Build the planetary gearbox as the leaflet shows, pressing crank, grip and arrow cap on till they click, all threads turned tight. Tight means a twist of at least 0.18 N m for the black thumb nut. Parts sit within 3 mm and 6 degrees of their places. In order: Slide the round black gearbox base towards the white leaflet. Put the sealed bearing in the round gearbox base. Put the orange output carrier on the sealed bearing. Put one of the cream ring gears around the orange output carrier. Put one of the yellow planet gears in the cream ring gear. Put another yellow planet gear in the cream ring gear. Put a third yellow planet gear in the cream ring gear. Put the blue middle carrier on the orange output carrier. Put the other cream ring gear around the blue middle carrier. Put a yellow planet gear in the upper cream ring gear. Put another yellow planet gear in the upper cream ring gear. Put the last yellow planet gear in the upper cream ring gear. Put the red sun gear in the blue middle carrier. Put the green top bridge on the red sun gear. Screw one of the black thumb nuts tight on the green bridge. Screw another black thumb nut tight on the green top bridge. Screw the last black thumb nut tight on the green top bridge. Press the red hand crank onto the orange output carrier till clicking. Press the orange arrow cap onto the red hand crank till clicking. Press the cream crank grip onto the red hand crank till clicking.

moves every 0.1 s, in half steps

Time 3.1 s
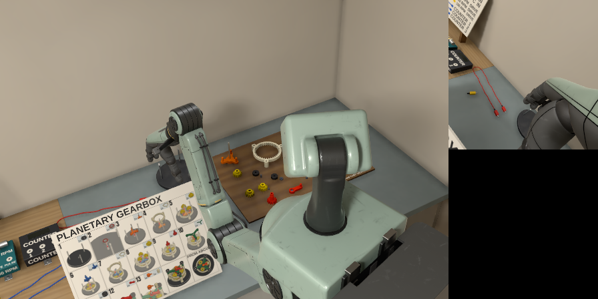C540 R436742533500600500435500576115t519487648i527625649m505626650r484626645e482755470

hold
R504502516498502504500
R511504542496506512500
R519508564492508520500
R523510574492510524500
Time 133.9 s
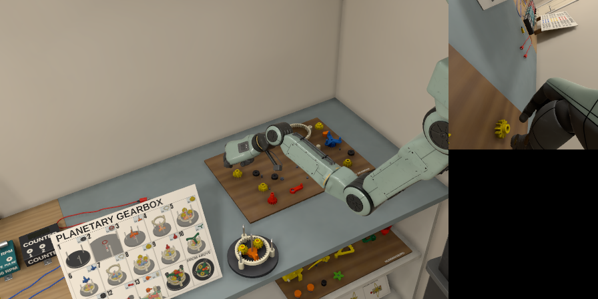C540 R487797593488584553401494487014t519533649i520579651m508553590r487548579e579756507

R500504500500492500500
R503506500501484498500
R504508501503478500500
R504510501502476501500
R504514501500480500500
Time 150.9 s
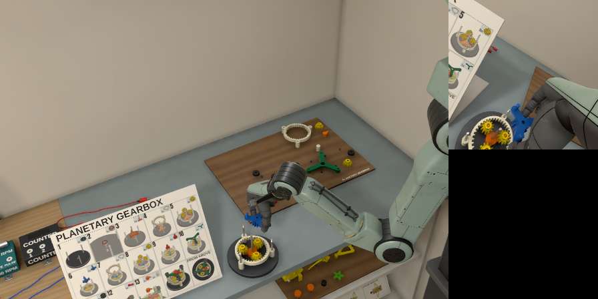C540 R502775503493599490463507593032t519521648i520590650m508554576r487551567e590767472

R474514462
R490508484
hold
hold
hold
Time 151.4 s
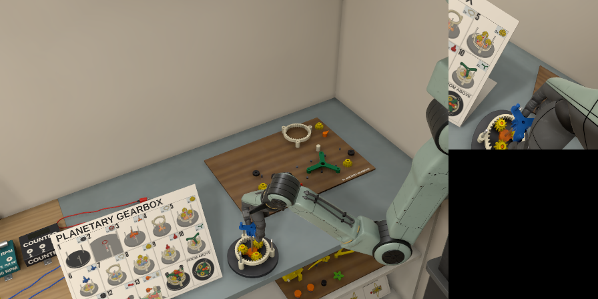C540 R499777498493599489463507593032t519521648i520590650m508554576r487551567e589766471

R499500502498498499500
R499500504498494499500
R498502506500492500500
hold
R500504500
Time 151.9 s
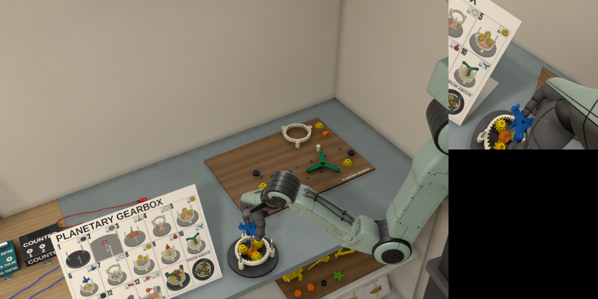C540 R498777499494599489459508591032t519521648i520590650m508554576r487551567e589766471

R501508498
R501512498
R500512500
R500510500
R500506500
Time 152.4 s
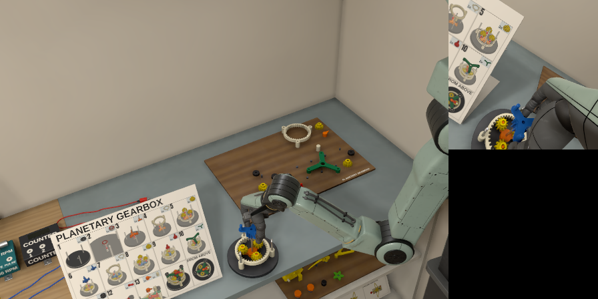C540 R498780499494599489459508591032t519521648i520590650m508554576r487551567e591767471

hold
hold
R500520500
R500540500
R500550500
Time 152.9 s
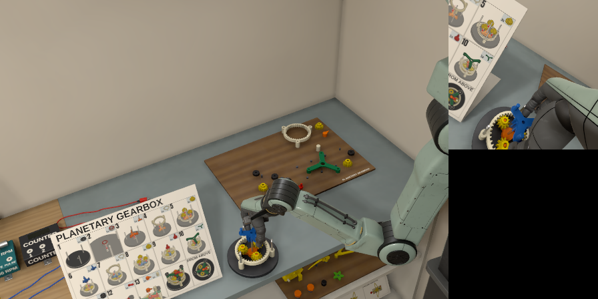C540 R498785499494599489459508591032t519521648i520590650m508554576r487551567e593767471

R501548498
R501540498
R500530500
R500522500
R502518501
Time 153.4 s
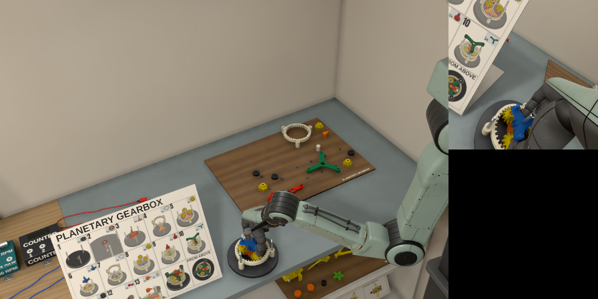C540 R498795499494599489459508591032t519521648i520590650m508554576r487551567e598768470

hold
R500502500t501508499i500492499
hold
hold
R500506500
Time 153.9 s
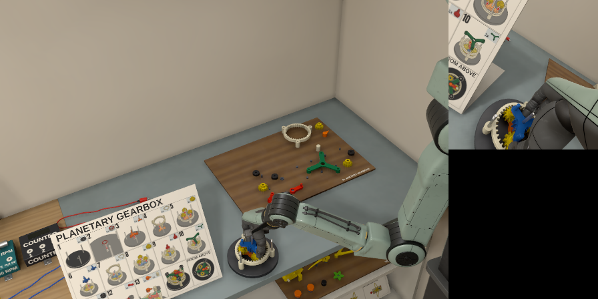C540 R498796499494599489459508591032t520521648i519590650m508554576r487551567e598768470

R500510500t501506499i501494499
Rt500502500i500498500
R500502500t500499500i500501500
hold
Rt500499500i500501500
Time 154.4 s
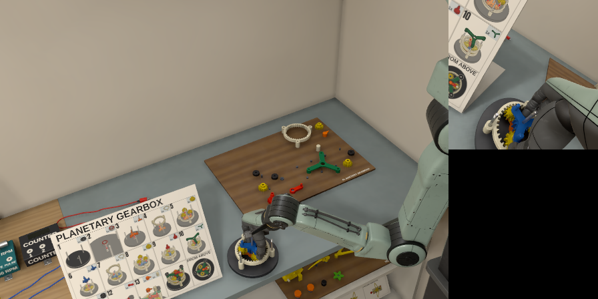C540 R498798499494599489459508591035t520520648i519592650m508554576r487551567e599768470

Rt500499500i500501500
Rt500497500i500503500
hold
Rm500499504r500499504
Rm500498508r500497507
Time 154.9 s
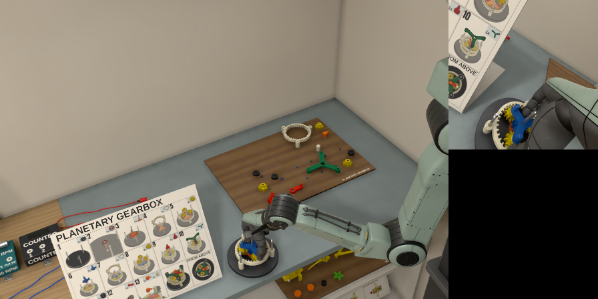C540 R498798499494599489459508591039t520517648i519595650m508554577r487551568e599768470

Rm500498509r500497508
Ri501501500m500500507r500499507
Rm500501505r500500505
hold
R500494500m500500502
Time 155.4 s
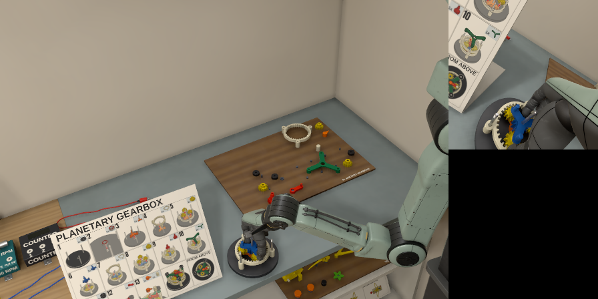C540 R498798499494599489459508591039t520516648i520596650m508553588r487548579e599768470

R502466501
R502436507t500498500i500502500
R511422532t500495500i500505500
R523426564t500491500i500508500
R532458595501502498500t500490500i500510500
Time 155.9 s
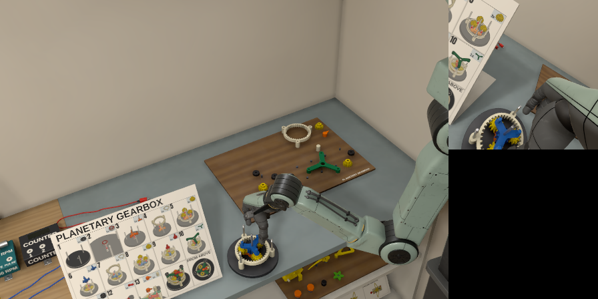C540 R501782506493599489459507591046t520512649i520601650m508552589r487548579e594767472

R536494611503502497500t500489500i500511500
R541510618504502495500t500489500i500511500
R542512618t500489500i500510500
R540514617504502498500t500489500i500510499
R542514618506502499500t500490499i500509498
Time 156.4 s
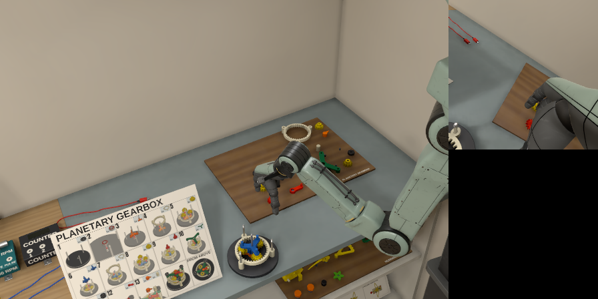C540 R511783538496599490460507592074t520493649i520619650m508552589r487548579e594767479

R542514618506502499500
R541514618504502498500
R540514617504502498500i500501500
R539512618506502499500
R540514619506502499500
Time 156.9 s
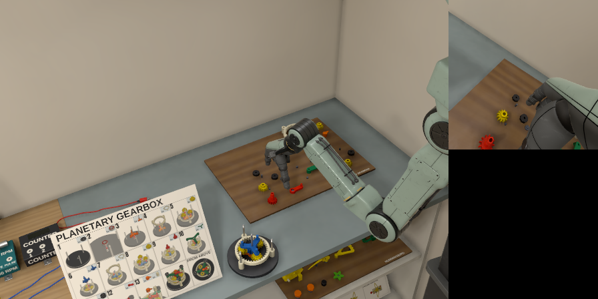C540 R523786571497600493462505592083t520487648i519626648m508552589r487548579e592765491

R542514618505502497500
R542514618
R540514619504504498500
R540514617506504499500
R540512617506502499500
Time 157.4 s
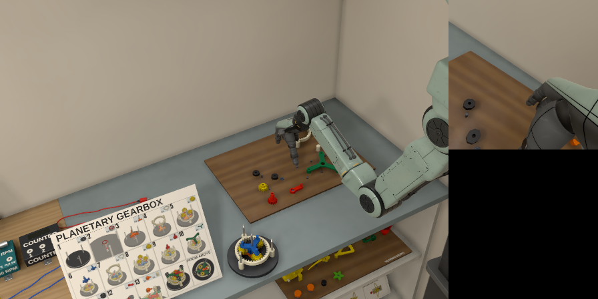C540 R534790603498600495463504593083t520487648i519625648m508552589r487548579e590758508

R540512617504502498500
R539512618504502498500
R537514614507502498500
R535514607507502498500
R530518588506502499500
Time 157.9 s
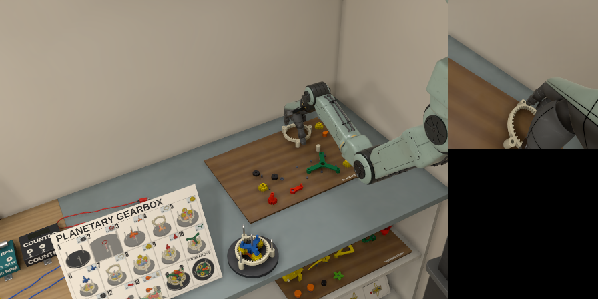C540 R545794635501600498465502594083t520487648i519625648m508552589r487548579e589745530

R523522570
R513518541
hold
hold
hold
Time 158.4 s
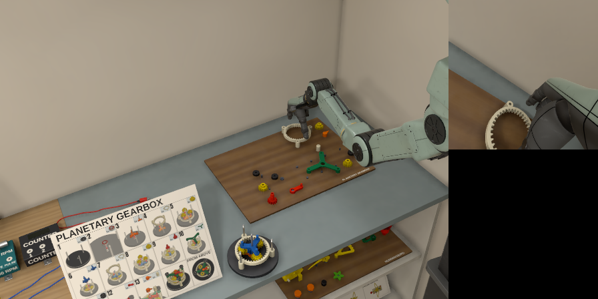C540 R548797645500600499465501594083t520487648i519625648m508552589r487548579e590739537

R498502499
hold
R499502502
R499502502
hold
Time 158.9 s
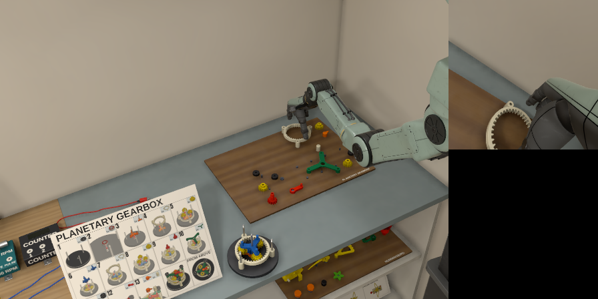C540 R548797645500600500465500594083t520487648i519625648m508552589r487548579e590739537

hold
hold
Ri501500500m500500503
Ri505500501m499504521
Ri508500501m498524547
Ri508500501m499552551
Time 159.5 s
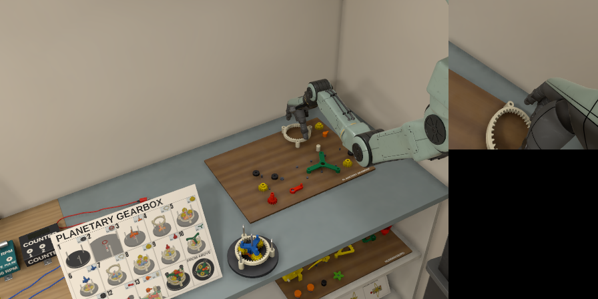C540 R548797645500600500465500594089t520487648i526625649m506565628r487548579e590739537

Ri506500500m501566534
Rm502543511
Rm502523501
Ri501504499
Rm500505500
